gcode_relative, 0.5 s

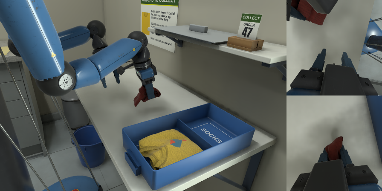R 465 16 902, 24 5 -97, 1 -100 -5, 36. L 322 117 926, 19 -17 -97, -98 -12 -17, 50. Base. Camera 222 -693 1257, 26 86 -44, 96 -29 1

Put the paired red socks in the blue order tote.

T1 G91 G1 X14.0 Y-26.9 Z26.4 A-0.2 B-4.3 C1.8 S35.7
